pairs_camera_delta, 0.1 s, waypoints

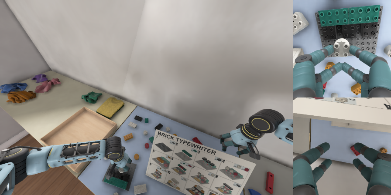R 410 243 500, 1 74 67, -97 -16 19, 45, tips 19 -31 131, 19 30 131, -19 30 131, -19 -30 131. L -132 376 571, 3 76 65, -94 -21 28, 24, tips 19 19 130, 19 -22 131, -19 -5 125, -19 5 125. Base. Camera 737, 0 -74 -67

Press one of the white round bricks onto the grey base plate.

R: position x=-1 y=+0 z=-1 grip=-1 index index_x=+0 index_y=+0 index_z=+0 middle middle_x=+0 middle_y=+0 middle_z=+0 ring ring_x=+0 ring_y=+0 ring_z=+0 | L: position x=+33 y=+14 z=+16 rotation rx=-0.1 ry=-3.2 rz=-3.7 grip=-14 thumb thumb_x=+0 thumb_y=-30 thumb_z=-16 index index_x=+0 index_y=+47 index_z=-32 middle middle_x=+0 middle_y=+27 middle_z=-20 ring ring_x=+0 ring_y=-27 ring_z=-20 | base forward=+0 left=-1 turn_left=+0.0
